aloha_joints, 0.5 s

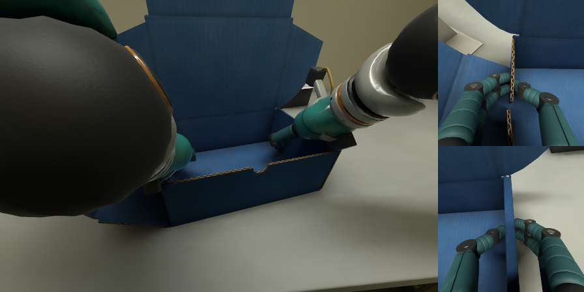R joints 52 63 -62 129 -155 73 -14, 462 -188 851, 63 7 -77, 12 -99 0, 9, tips 0 -15 144, 12 11 146, -12 11 147. L joints 114 22 -125 122 -143 78 61, 435 51 852, 73 6 -68, 9 -100 1, 0, tips 0 7 144, 12 -7 145, -12 -7 147. Torso joints 474. Base. Head -7 35. Camera 194 -12 1043, 82 -11 -57, -13 -99 0
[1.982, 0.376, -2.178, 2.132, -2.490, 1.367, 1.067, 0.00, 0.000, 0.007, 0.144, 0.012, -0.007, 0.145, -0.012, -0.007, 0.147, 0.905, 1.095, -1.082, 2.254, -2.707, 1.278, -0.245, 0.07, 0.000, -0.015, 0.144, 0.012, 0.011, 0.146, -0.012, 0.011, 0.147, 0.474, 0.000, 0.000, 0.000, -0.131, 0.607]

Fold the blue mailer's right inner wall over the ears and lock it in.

[1.962, 0.357, -2.196, 2.113, -2.508, 1.378, 1.079, 0.00, 0.000, -0.014, 0.132, 0.012, 0.010, 0.137, -0.012, 0.014, 0.136, 0.901, 1.090, -1.085, 2.247, -2.718, 1.267, -0.245, 0.00, 0.000, -0.013, 0.143, 0.012, 0.006, 0.144, -0.012, 0.004, 0.144, 0.473, 0.000, 0.000, 0.000, -0.131, 0.607]
